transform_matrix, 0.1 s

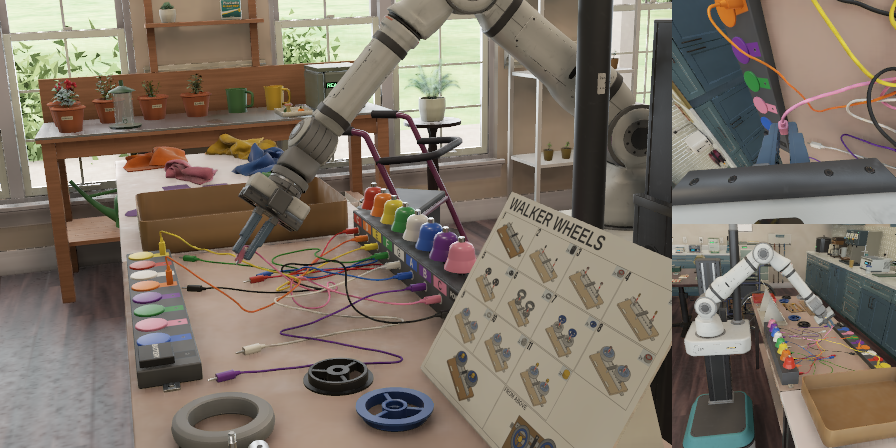R 59 705 918, -29 62 -72, -7 -77 -63, 11. Base. Camera -1252 827 1302, 95 -20 -26, -22 -97 -4
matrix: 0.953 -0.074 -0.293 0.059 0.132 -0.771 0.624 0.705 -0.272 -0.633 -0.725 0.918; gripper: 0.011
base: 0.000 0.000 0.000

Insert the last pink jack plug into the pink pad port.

matrix: 0.904 0.320 -0.283 0.048 0.427 -0.650 0.628 0.727 0.017 -0.689 -0.725 0.918; gripper: 0.000
